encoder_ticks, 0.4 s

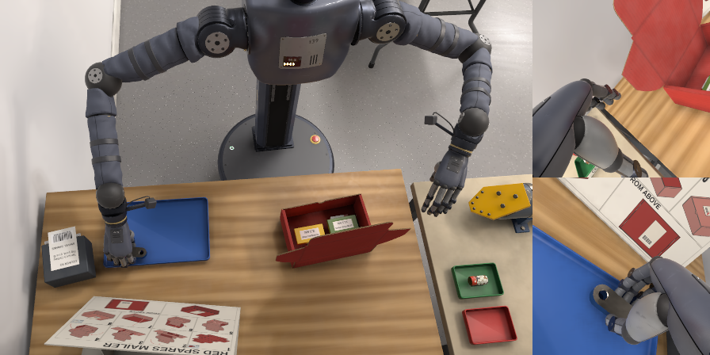R joints 18 73 -36 82 71 -35 10, 512 -537 20, -1 2 -100, 100 -7 -1, 24, tips 17 26 124, 20 67 125, 4 65 125, -13 63 122, -27 63 109. L joints 7 67 -3 118 75 -52 -4, 504 314 203, 22 -14 -97, -83 49 -26, 96, tips 15 12 123, 21 -106 124, 4 -106 125, -13 -106 122, -28 -104 102. Torso joints 699. Base. Camera 924 -246 1383, -40 9 -91, 14 99 4
2250,2881,1635,2978,2854,1655,2158,24,17,26,124,20,67,125,4,65,125,-13,63,122,-27,63,109,2130,2816,2009,3390,2904,1458,2006,96,15,12,123,21,-106,124,4,-106,125,-13,-106,122,-28,-104,102,699,0,0,2048

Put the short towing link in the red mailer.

2258,2928,1651,3028,2871,1617,2182,10,16,48,117,20,54,122,4,61,123,-13,59,121,-27,63,109,2124,2818,2014,3391,2907,1460,2005,96,15,12,123,21,-106,124,4,-106,125,-13,-106,122,-28,-104,103,699,0,0,2048
